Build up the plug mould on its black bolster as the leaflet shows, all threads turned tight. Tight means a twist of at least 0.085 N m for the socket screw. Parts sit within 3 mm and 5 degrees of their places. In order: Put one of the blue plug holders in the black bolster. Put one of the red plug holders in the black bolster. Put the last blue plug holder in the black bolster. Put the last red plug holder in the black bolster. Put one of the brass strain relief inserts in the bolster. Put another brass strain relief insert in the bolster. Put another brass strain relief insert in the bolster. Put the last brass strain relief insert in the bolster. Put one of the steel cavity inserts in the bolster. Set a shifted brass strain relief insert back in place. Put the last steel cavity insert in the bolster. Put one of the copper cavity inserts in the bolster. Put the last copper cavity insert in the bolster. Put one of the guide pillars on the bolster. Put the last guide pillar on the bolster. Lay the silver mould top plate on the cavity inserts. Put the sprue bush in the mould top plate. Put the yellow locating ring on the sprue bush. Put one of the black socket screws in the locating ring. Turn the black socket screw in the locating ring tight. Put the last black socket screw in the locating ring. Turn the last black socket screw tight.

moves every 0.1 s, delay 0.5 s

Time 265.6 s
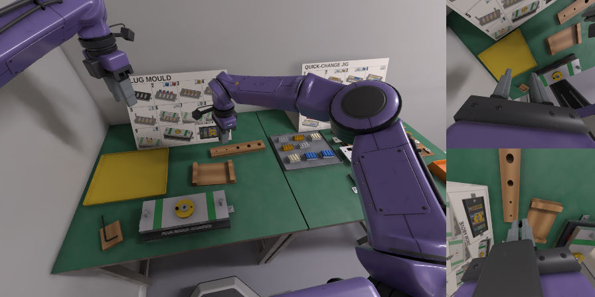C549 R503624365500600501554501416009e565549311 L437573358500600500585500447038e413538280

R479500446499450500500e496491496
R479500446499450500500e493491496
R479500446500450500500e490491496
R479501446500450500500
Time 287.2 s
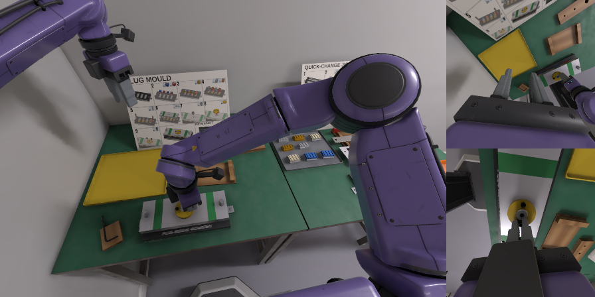C549 R480632307500600500477500597009e553536303 L437574358500600500585500447038e413538280

R500499500500500500510
R500498500500496500507
R500498500500477500500
R500499500500454500500
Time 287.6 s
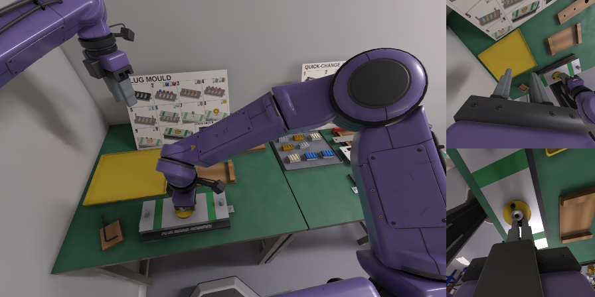C549 R480632307500600500502500600009e552535303 L437573358500600500585500447038e413538280

R500500500500436500500
R500500500500428500500
R500500500500426500500
R500500499500426500500
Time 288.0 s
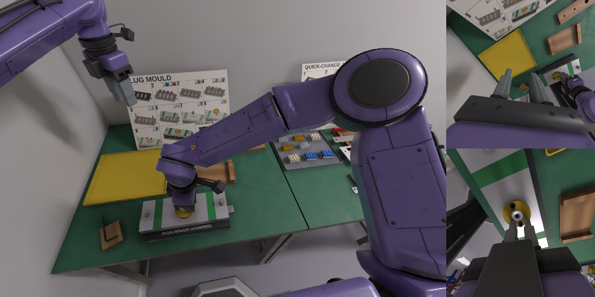C549 R480632307500600500500500600016e553535303 L437573358500600501585500447038e413538280

R500500500500425500500e502504503
R500500500500425500500
R500500500501425500500
R500500500501425500500
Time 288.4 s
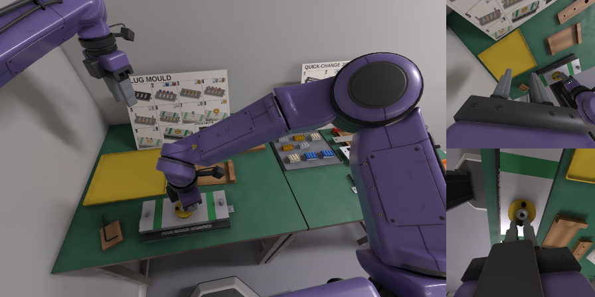C549 R480632307500600500438500579016e554538305 L437573358500600501585500447038e413538280

R500500500500425500500
R500501500500425500500
R500501500500425500500
R500500500500425500500e501502501
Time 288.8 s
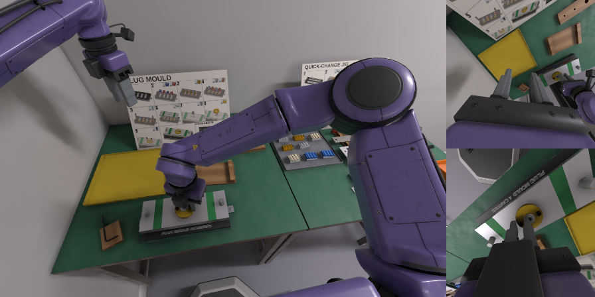C549 R480632307500600500400500508016e555539306 L437573358500600501585500447038e413538280

R500500500500425500500
R500500499500426500500
R500500499500426500500
R500500500500425500500
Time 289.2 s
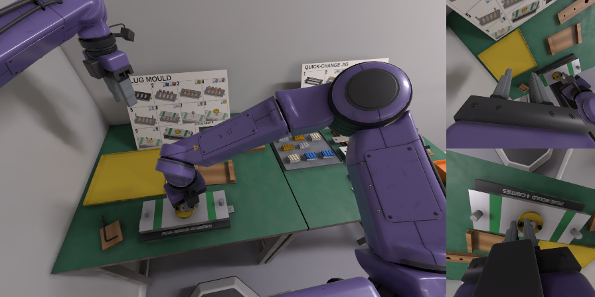C549 R480632307500600500427500432016e556541307 L437573358500600501585500447038e413538280

R501500500500425500500
R501500500500425500500
R500500500500425500500e499500500
R500500500500425500500
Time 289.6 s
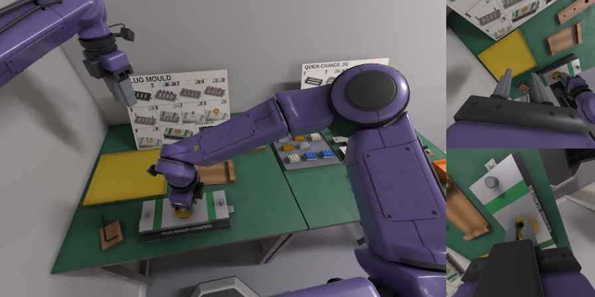C549 R480632307500600500501500400016e556542308 L437573358500600501585500447038e413538280

R500500500500425500500
R500500500500425500500
R500500500500425499500
R500500500500425500500
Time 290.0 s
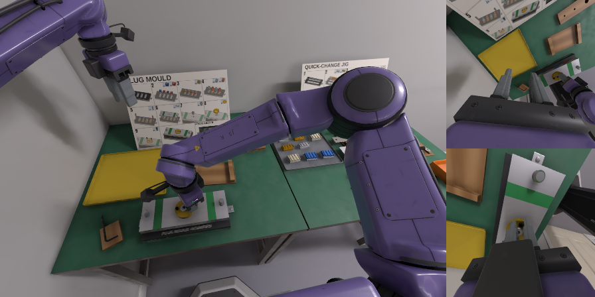C549 R480632307500600500574500433016e557543308 L437573358500600501585500447038e413538280

R500500500500425500500
R500500500500429500500
R500500500500448500500
hold
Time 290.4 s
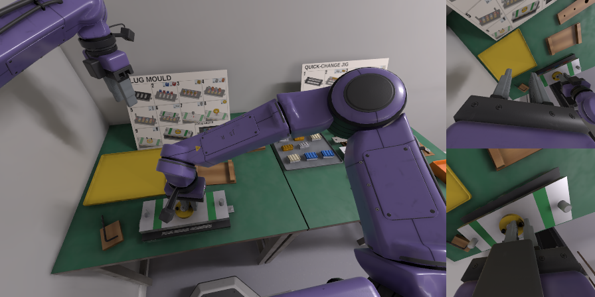C549 R480632307500600500600500509016e557544309 L437573358500600501585500447038e413538280

hold
hold
hold
hold
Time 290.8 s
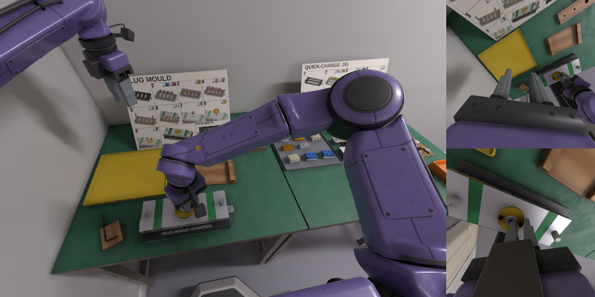C549 R480632307500600500562500579016e558545309 L437573358500600501585500447038e413538280

R500500499500500500484
hold
hold
hold
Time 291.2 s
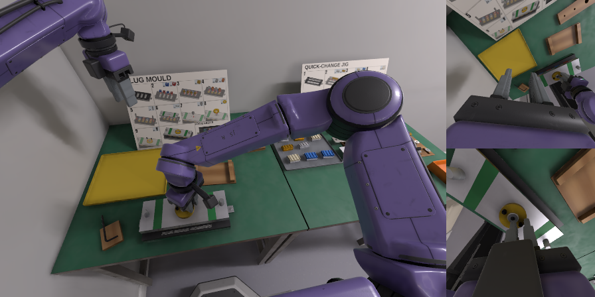C549 R480632307500600500548500588016e558545309 L437573358500600501585500447038e413538280

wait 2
R500500500500512500500
R500500500500534500500e498496498
R500500500500556500500
R500500500500569500500
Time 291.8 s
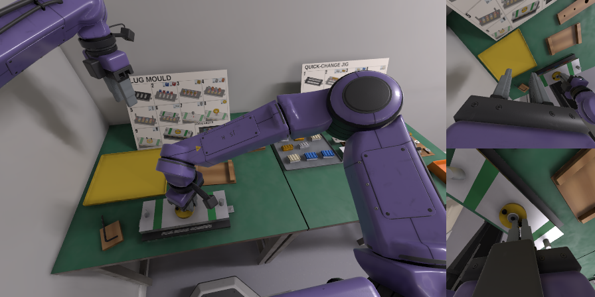C549 R480632307500600500548500588008e558545309 L437573358500600500585500447038e413538280

R500500500500573500500
R500500500500574500500
R501500500500575500500
R501500500500575500500
R501500500500575500500e499496498
